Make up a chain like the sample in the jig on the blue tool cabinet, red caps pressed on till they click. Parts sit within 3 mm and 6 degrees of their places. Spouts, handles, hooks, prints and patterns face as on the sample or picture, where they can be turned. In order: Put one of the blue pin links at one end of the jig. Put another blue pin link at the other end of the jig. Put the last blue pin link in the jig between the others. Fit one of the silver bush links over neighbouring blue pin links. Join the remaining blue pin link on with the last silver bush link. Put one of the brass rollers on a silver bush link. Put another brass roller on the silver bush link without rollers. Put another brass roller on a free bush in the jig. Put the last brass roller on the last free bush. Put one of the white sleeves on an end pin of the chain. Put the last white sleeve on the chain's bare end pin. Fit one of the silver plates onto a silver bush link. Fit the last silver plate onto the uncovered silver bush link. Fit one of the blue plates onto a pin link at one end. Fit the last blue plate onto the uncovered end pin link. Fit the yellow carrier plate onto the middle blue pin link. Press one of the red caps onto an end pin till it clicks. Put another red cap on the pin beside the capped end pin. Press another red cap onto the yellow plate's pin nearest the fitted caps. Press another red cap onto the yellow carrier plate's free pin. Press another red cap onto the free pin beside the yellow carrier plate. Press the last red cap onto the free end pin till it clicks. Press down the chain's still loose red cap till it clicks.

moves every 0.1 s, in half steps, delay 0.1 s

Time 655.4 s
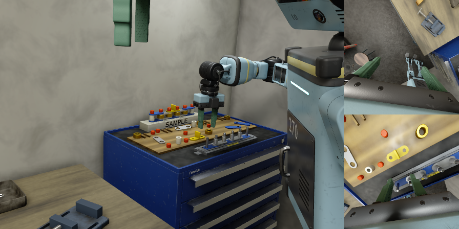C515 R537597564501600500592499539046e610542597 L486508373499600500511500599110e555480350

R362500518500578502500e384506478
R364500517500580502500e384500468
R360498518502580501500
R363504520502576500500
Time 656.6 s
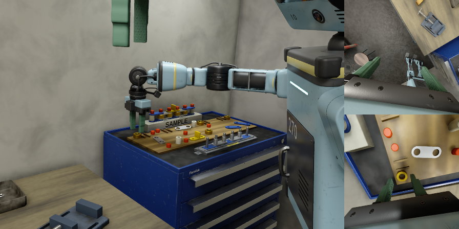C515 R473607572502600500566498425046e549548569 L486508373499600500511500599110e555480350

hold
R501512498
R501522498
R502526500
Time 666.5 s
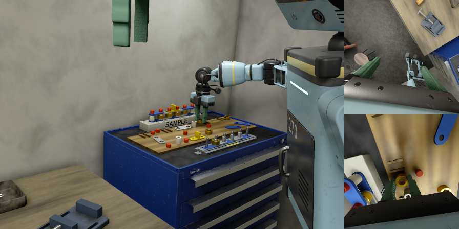C515 R542609628501600500566499425031e611543597 L486508374499600500511500599110e555480350

R537442455
R555470430e577486494
R570490414e589490487
R576500404e592486481
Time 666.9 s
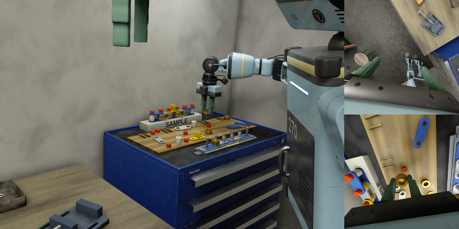C515 R549597619501600501566500425031e623539596 L486508373499600500511500599110e555480350

R578504402
R579506399
R574502403
R571506409
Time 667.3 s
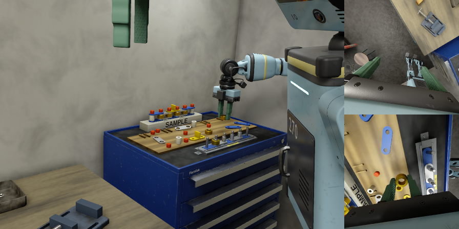C515 R566597599501600501566500425031e642536591 L486508374499600500511500599110e555480350

R556512432e549494472
R535518455e533500482
R515514478
hold
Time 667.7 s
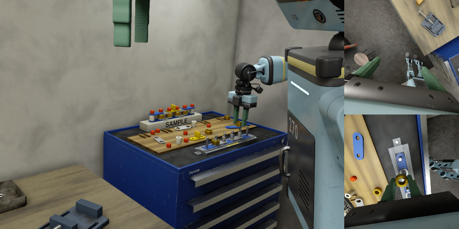C515 R578599584501600501566500425031e654534585 L486508373499600500511500599110e555480350

hold
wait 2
R500502500
R498504500
R498508500
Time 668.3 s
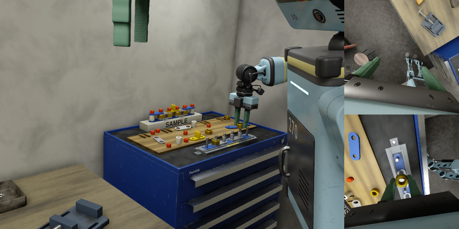C515 R578600583501600500566499425031e654534585 L486508373499600500511500599110e555480350

R500510500
R500512500
R500512500
R500510500
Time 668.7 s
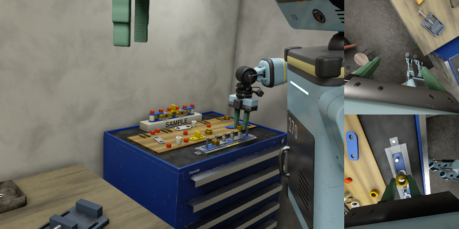C515 R578602583501600500566499425031e654534585 L486508373499600500511500599110e555480350

R500510500
R500510500
R500512500
R500512500
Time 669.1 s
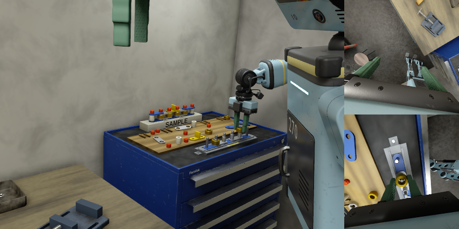C515 R578605583501600500566499425031e653533586 L486508373499600500511500599110e555480350

R500510500
R500510500
R500510500
R500510500
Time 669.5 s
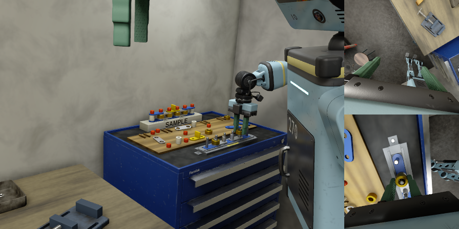C515 R578607583501600500566499425031e652533586 L486508373499600500511500599110e555480350

R500512500
R500512500
R500510500
hold
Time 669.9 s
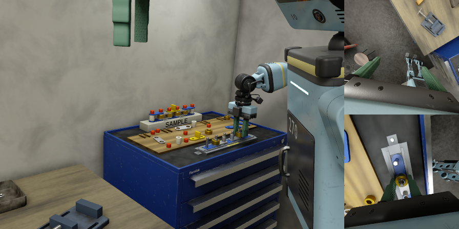C515 R578610583501600500566499425031e652533586 L486508373499600500511500599110e555480350

hold
R500502500500500500513
hold
hold
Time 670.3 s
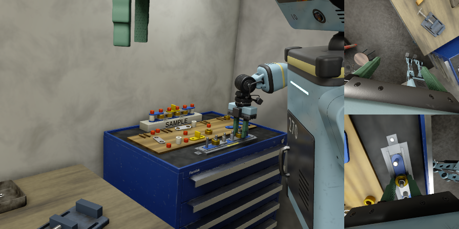C515 R578610583501600500566499425038e652533587 L486508373499600500511500599110e555480350

hold
R500496500
R500480500
R500460500e511504493
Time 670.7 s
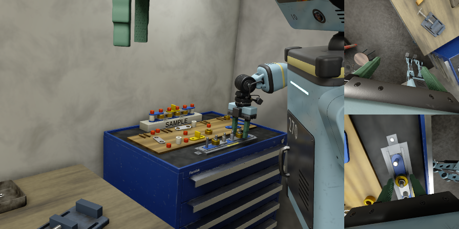C515 R578609583501600500566499425044e652533586 L486508373499600500511500599110e555480350

R502442508e515504492
R501440520500500500503e511502493
R501460555e503500497
R500486590e495502503
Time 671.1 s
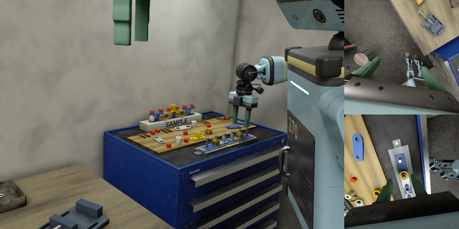C515 R578598589501600500566499425047e654534585 L486508373499600500511500599110e555480350

R499496617e486504509
R499500630e475504514
R500502633e465506518
R500502633e458508522
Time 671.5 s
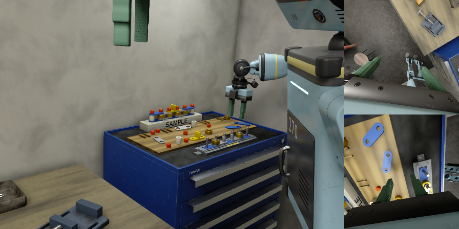C515 R578597615501600499566499425047e649535588 L486508374500600500511500599110e555480350

R498500634e448510524
R500506631e440512524
R499522621e432514524
R499534611e425518524
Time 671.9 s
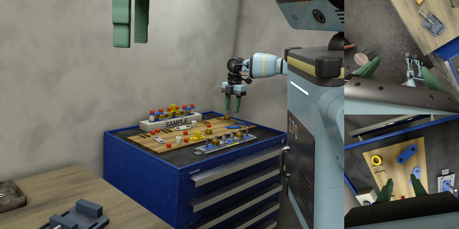C515 R578599643501600499566498425047e636537593 L486508373499600500511500599110e555480350

R499540593504498499500
R498538570
R498528544
R500514518
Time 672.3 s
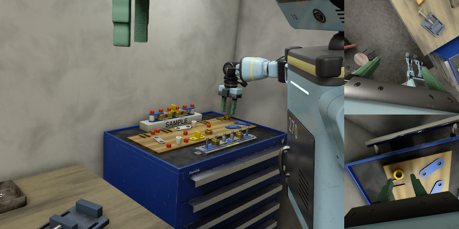C515 R578606658501600500567499425047e625540596 L486508374499600500511500599110e555480350

hold
hold
hold
R498510500
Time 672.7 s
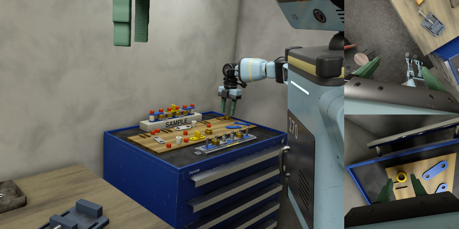C515 R578607659502600500567499425047e622541596 L486508373499600500511500599110e555480350

R498520500
R498522500
R500520500
R500516500
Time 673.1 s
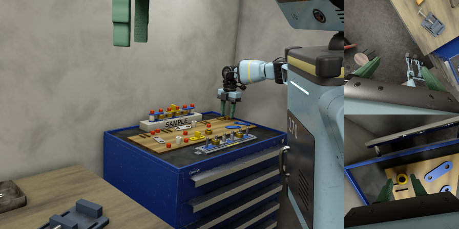C515 R578610659502600500567499425047e621541596 L486508373499600500511500599110e555480350

R500510500500500502460
R500504500500500502460
R502502500500500500460
R500500500500500500490
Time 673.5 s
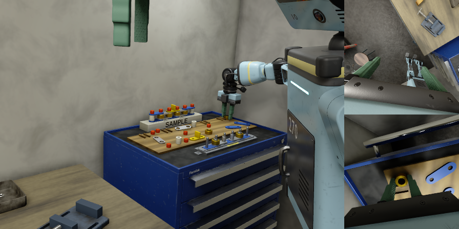C515 R578612659501600501567500425031e621541596 L486508373499600500511500599110e555480350

R500496500500500500490
R500480498500500500490
R500458492
R497434468
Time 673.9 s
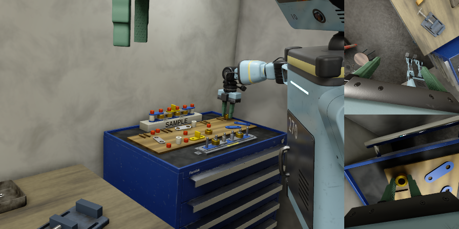C515 R578610658501600501567500425031e622541596 L486508374499600500511500599110e555480350

R494422440
R492444412
R490474394e564492483
R486494380e556496483
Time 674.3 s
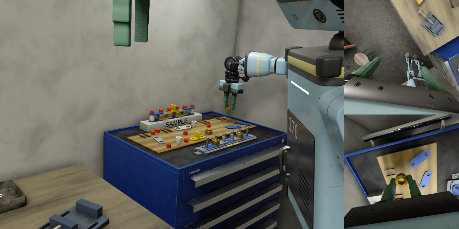C515 R576596641501600502567501425031e637537593 L486508373499600500511500599110e555480350

R484500370e547494483
R485502366e541492482
R485500364e530496487
R485502366496500499500e517498492
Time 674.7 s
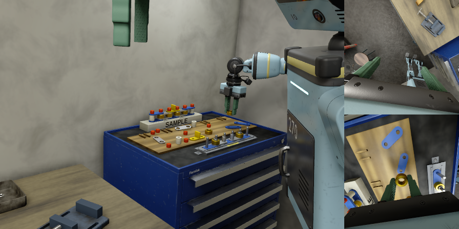C515 R573596613501600502567501425031e646536589 L486508373500600500511500599110e555480350

R486502368e507498496
R485506366e496500501
R484504370e489502507
R487512392
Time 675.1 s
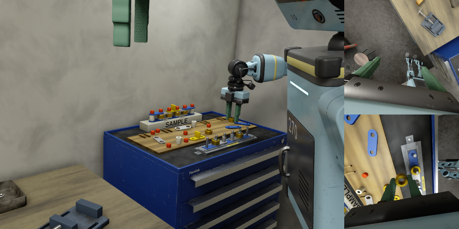C515 R570597585501600501567500425031e646536589 L486508373499600500511500599110e555480350

R493520426
R496520458
hold
hold
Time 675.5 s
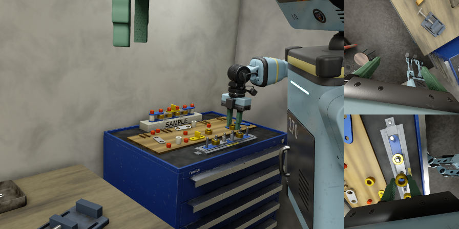C515 R569600575501600501567500425031e643536591 L486508374499600500511500599110e555480350

R500500500
hold
R498502500
R498504500500502500500
R500506500
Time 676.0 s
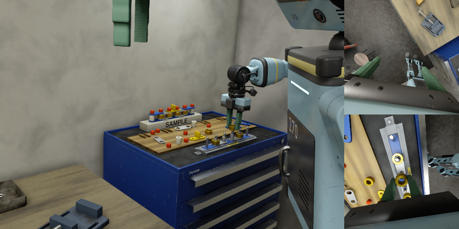C515 R568600575501600500566500425031e643536591 L486508373499600500511500599110e555480350

R500508500
R500510500
R500510500
R500510500
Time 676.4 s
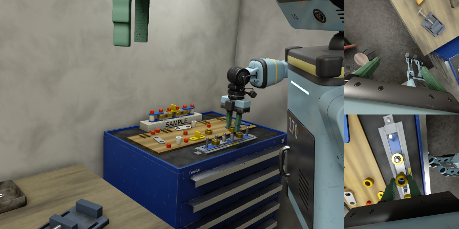C515 R569602575501600500566500425031e643536591 L486508373499600500511500599110e555480350

R500510498
R500510500
R500510500
R500510500
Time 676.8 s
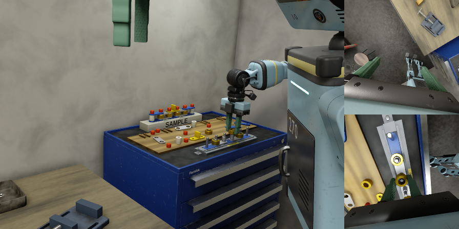C515 R568604575501600500566500425031e642536591 L486508373499600500511500599110e555480350

R500510500
R500510500
R500510500
R500508500
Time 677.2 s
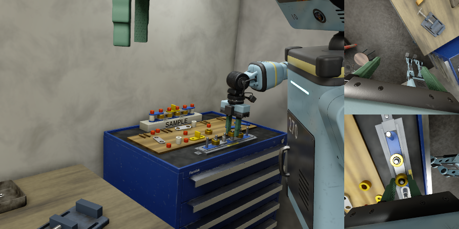C515 R569607575501600500566500425031e642536591 L486508373499600500511500599110e555480350

R500508500
R500510500
R500510500
R500510500
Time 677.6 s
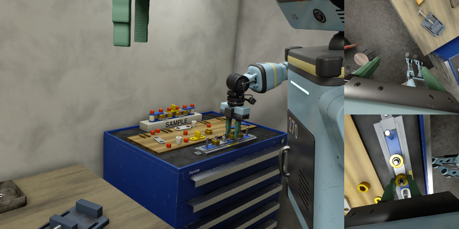C515 R569609575501600500566500425031e641536591 L486508373499600500511500599110e555480350

R500510500
hold
R500500500
hold
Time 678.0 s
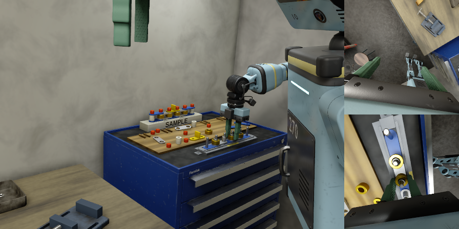C515 R569610575501600501566500425031e641536592 L486508373499600500511500599110e555480350

hold
hold
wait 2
R498500500500500500513
hold
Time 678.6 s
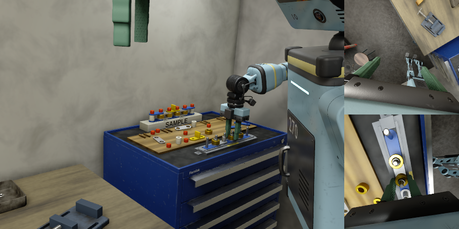C515 R569610575501600500566500425031e641536592 L486508373499600500511500599110e555480350

hold
hold
R500498500
R502482500
R500464500
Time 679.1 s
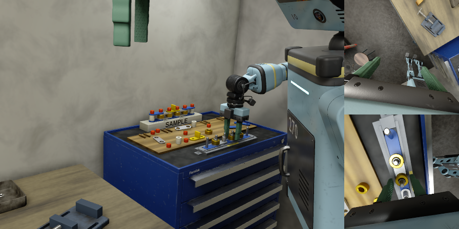C515 R568608575501600500566500425044e641535591 L486508373499600500511500599110e555480350

R497448503
R490440511500500498503
R469458534
R446490558
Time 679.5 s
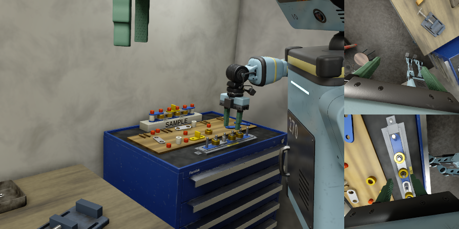C515 R565597578501600500566499425047e640535592 L486508373499600500511500599110e555480350

R427522574
R420540580
R435542566
R459534544
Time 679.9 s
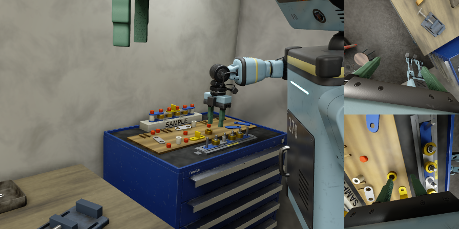C515 R551603592502600500566498425047e629538595 L486508374499600500511500599110e555480350

R480518521
hold
hold
hold
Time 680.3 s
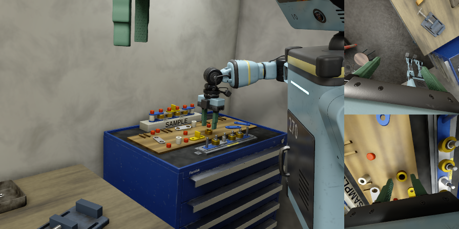C515 R548607596502600500566499425047e623539596 L486508373499600500511500599110e555480350

R500512500
R500522500
R500526500
R500522500500500502500
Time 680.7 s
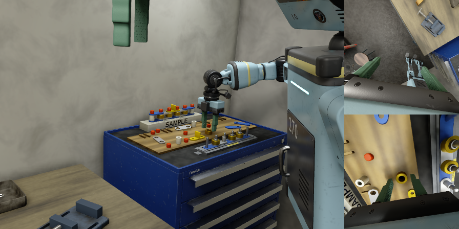C515 R548610596502600500566499425047e623540596 L486508373499600500511500599110e555480350

R500516500
R500510500500500500460
R500504500500500500460
R500502500500500500460
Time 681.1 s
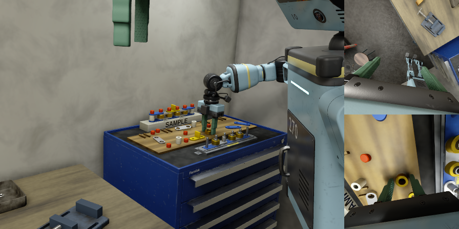C515 R548613596501600500566499425035e622540596 L486508373499600500511500599110e555480350

R500500500500500500469
R500496500
R500476498
R504450491
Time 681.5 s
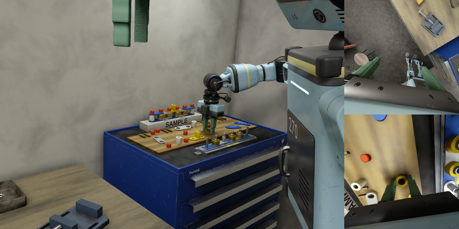C515 R548612596501600500566499425030e622540596 L486508373499600500511500599110e555480350

R516430461
R528424428e530496495
R540450396
R547484382
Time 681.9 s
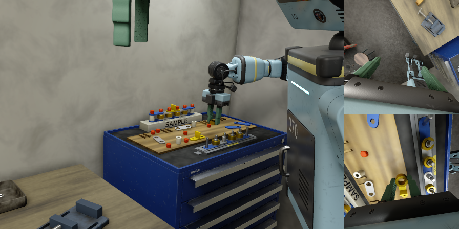C515 R552597585500600501566500425030e627538596 L486508373499600500511500599110e555480350

R541512402
R525520432
R513516466
hold
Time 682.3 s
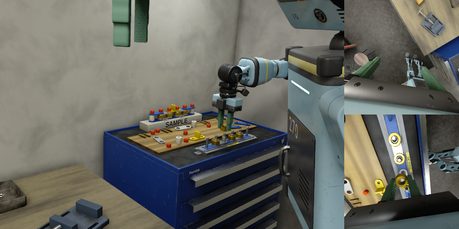C515 R559600566501600501566500425030e630538595 L486508373499600500511500599110e555480350

hold
hold
R498502500500498500500
R498504499
R500506498
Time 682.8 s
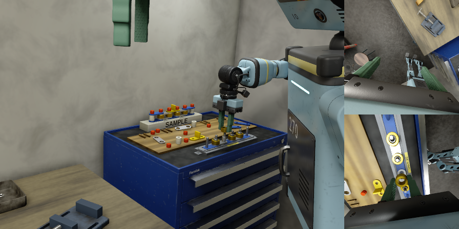C515 R559600566501600500566500425030e630538595 L486508373499600500511500599110e555479350

R500508500
R500510500
R500510500
R500508500
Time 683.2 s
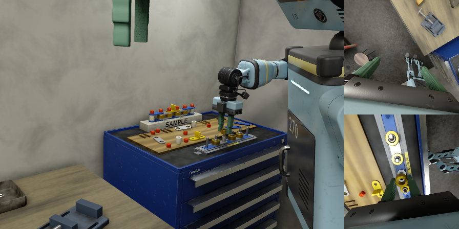C515 R559602566501600500567499425030e630538595 L486508373499600500511500599110e555480350

R500508500
R500510500
R500510500
R500510500
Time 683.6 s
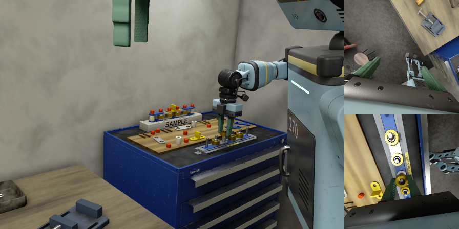C515 R559604566501600500567500425030e629538595 L486508373499600500511500599110e555480350

R500510500
R498510500
R498510500
R500510500
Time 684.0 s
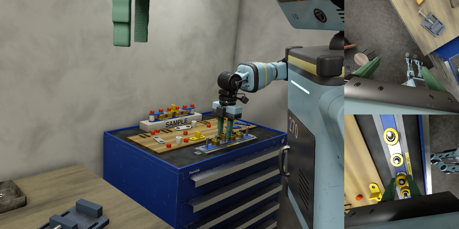C515 R559607566501600500567500425030e629538595 L486508373499600500511500599110e555480350

R500510500
R500510500
R500510500
R500508500
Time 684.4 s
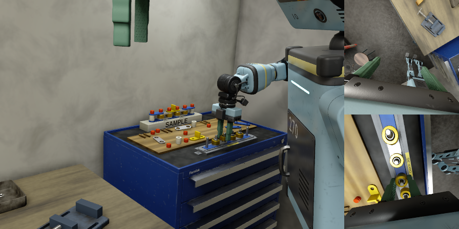C515 R559609566501600500567500425030e628538595 L486508373499600500511500599110e555480350

R500508500
R500508500
hold
hold
hold
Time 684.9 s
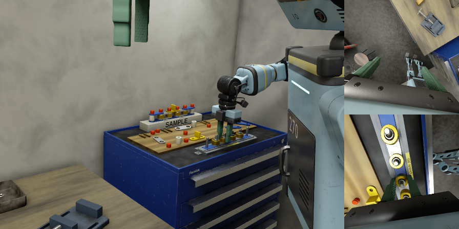C515 R559610566501600501567500425030e628538595 L486508373499600500511500599110e555479350

R500500500
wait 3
R500500500500500500513
hold
hold
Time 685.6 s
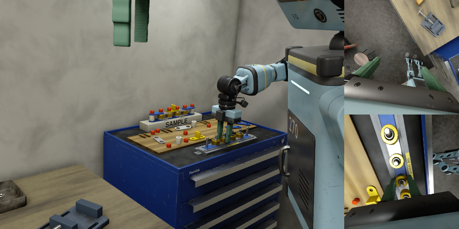C515 R559610566501600500567500425042e628538595 L486508373499600500511500599110e555480350

hold
hold
R500486500
R500466500
R496446499
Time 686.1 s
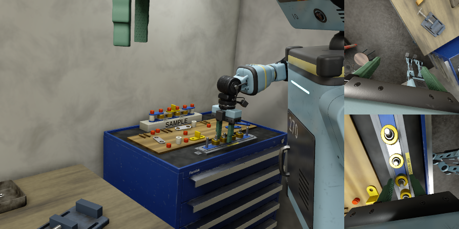C515 R559608566501600500567500425043e629538595 L486508373499600500511500599110e555480350

R487438499500500500493
R457454493
R422480489
R392496486
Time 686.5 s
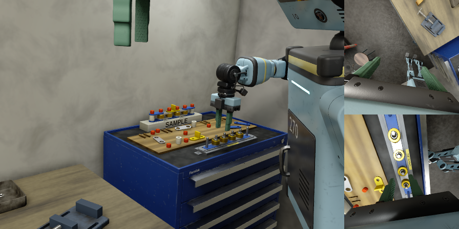C515 R553597565501600500566500425036e620540597 L486508373499600500511500599110e555479350

R378500485
R375512484
R377526483e380522479
R403532488
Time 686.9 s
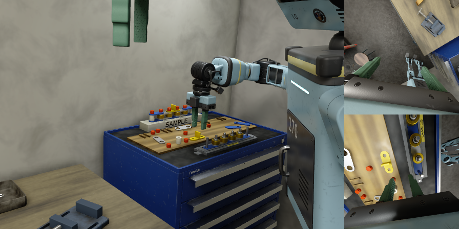C515 R530598562501600500566499425036e599545596 L486508374499600500511500599110e555479350

R433530493
R467522498
R490510500
hold
